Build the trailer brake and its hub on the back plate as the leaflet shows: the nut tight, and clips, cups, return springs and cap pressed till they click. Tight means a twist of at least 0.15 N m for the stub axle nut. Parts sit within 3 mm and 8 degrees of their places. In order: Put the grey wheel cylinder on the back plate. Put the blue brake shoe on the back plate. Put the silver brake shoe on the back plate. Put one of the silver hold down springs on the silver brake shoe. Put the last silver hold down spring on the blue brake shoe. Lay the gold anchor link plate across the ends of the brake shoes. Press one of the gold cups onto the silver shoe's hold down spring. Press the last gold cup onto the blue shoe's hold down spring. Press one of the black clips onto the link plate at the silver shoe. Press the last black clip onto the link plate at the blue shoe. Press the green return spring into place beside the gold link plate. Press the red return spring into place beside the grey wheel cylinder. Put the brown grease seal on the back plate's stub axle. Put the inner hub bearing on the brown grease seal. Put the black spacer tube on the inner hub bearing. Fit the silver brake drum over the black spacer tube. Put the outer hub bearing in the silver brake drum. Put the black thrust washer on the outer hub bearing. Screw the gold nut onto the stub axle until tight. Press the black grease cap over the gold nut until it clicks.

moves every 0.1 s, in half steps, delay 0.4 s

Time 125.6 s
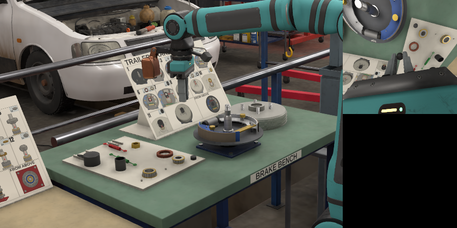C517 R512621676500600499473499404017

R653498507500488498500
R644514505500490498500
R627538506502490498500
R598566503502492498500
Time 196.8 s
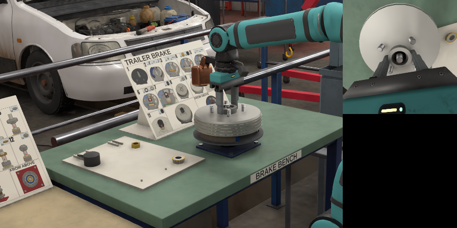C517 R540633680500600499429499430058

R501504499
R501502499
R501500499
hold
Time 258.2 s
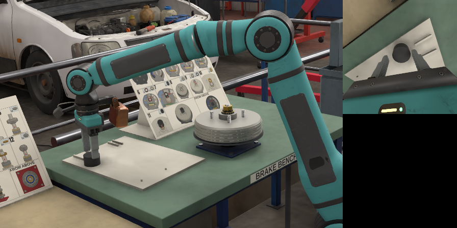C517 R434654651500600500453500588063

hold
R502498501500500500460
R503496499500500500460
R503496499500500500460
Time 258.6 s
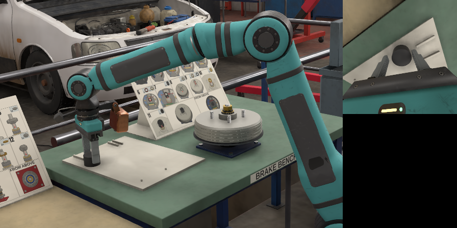C517 R434657651500600500453500588063

R503496499500500500490
R502494501500500500490
R502482501500500500490
R504466502
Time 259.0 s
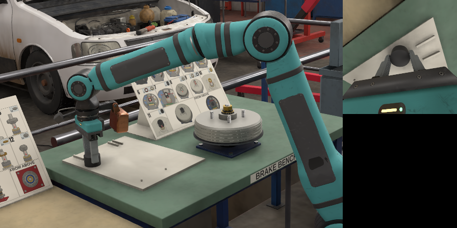C517 R434657651500600500453500588049

R506436501
R510410503
R520384504
R532370508
R553370515500498500500
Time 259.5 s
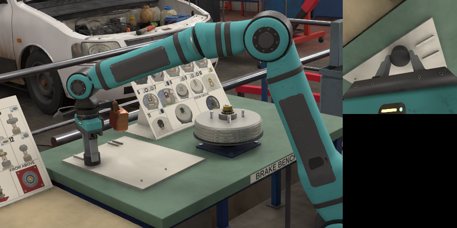C517 R434654651500600500453500588049

R574376519
R597394527
R615414530
R629438535500498500500
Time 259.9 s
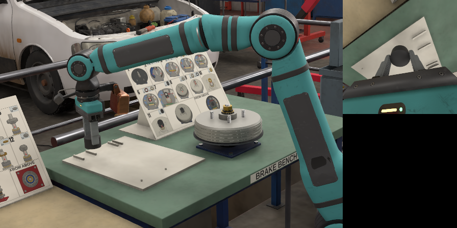C517 R437637652500600500453499588049

R637456538
R641474538
R644486538
R645494539501498498500
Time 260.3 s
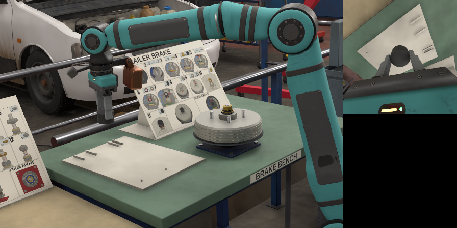C517 R451622656499600500452500588049

R645496539
R645498539
R646498538
R646498538
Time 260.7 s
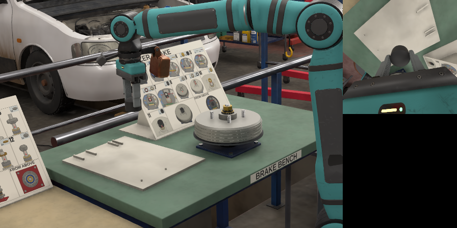C517 R473618662499600500452500588049

R646498539501498498500
R643498539
R644498538
R644498538
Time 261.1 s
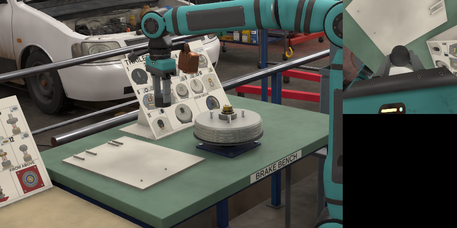C517 R492618667499600500451500587049

R640498537
R626500533
R609504528501498498500
R576512521
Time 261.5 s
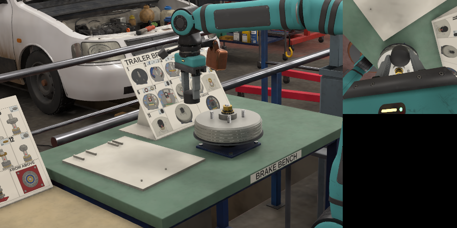C517 R517618674499600500450500587049

R547520511
R522518506
hold
hold
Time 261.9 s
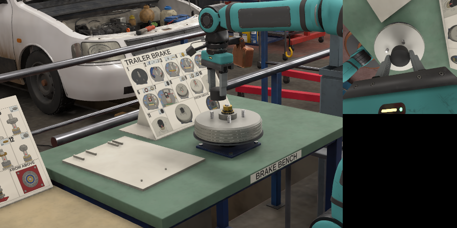C517 R536618679499600500450500586049

R503500499
hold
hold
R501500498
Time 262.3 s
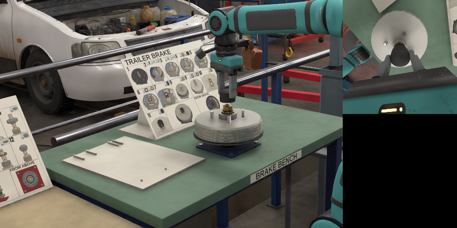C517 R540621681500600500449500586049

R499502497
R499504497
R498504496
R499506497
R499508497
R501512498
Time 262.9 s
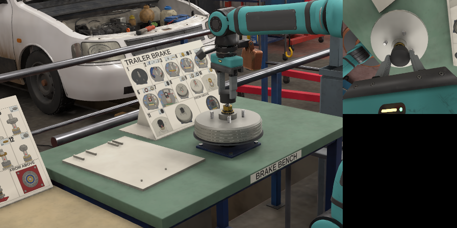C517 R540621681500600500449500586049

R501514498
R501514498
R501514498
R501514498
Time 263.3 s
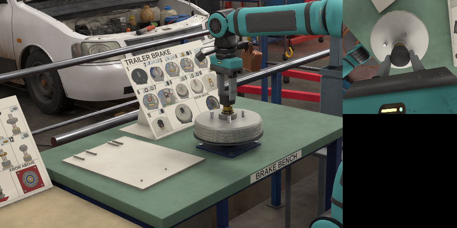C517 R540622680500600500449500586049

R503514499
R503514499
R503514499
R501514498
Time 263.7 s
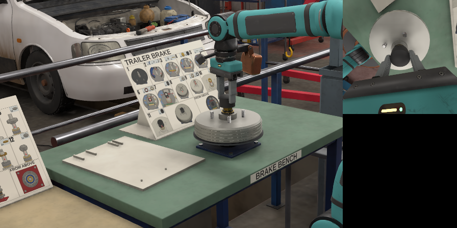C517 R540625680500600500449500586049

R501512498
R501510498
R501510498
R501510498
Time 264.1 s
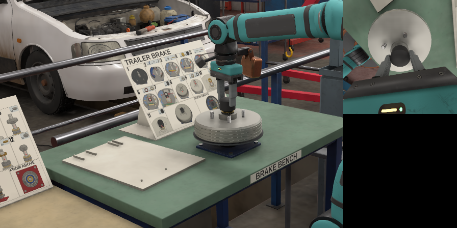C517 R540628680500600500449500586049

R503510499
R503510499
R503512499
R502514501
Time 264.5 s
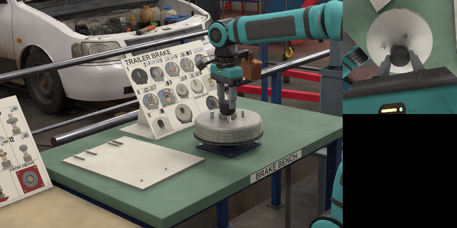C517 R540630680500600500449500586049

R502514501
hold
hold
R502508501
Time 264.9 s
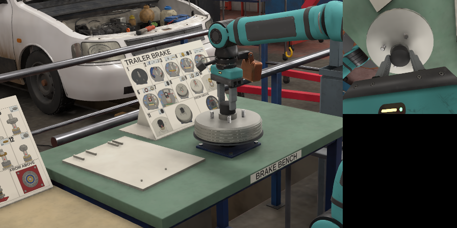C517 R540630680500600500449500586049

R502502501500500500510
R502500501502500501507
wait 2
R502494497
R501486498
R501474498
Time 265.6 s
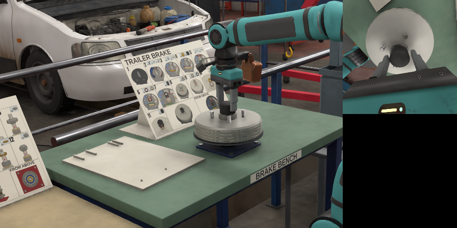C517 R540631680500600500449500586057

R501454498
R504434498500500500511
R509412493
R518398490500500500505
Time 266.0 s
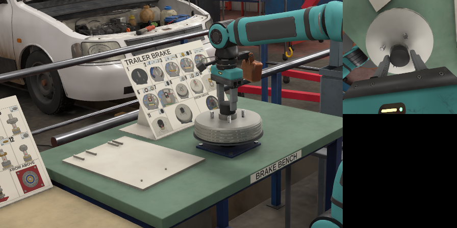C517 R540630680500600501449499586056

R528394484
R536398477
R538410476
R535424476
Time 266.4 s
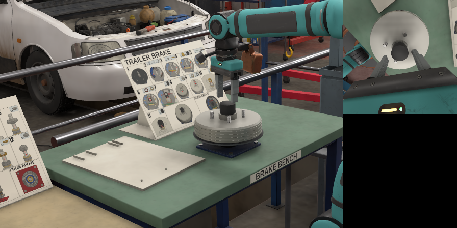C517 R540620680500600501449499586071

R529442482
R521458487
hold
hold
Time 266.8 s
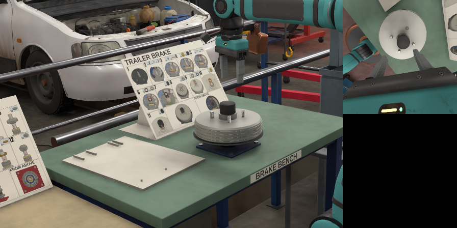C517 R545604677500600501449499586071

hold
hold
hold
hold
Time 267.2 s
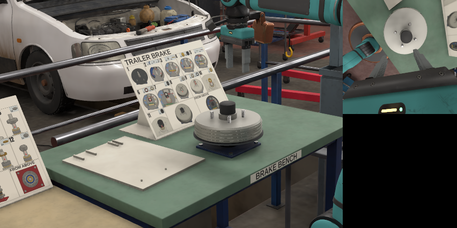C517 R548598675500600501449499586071

hold
hold
hold
hold
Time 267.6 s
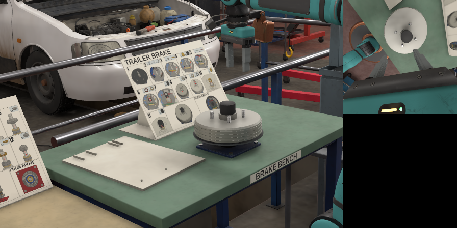C517 R548598675500600501449499586071

hold
hold
hold
hold
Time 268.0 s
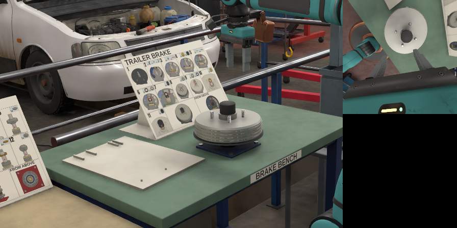C517 R548598675500600501449499586071

done
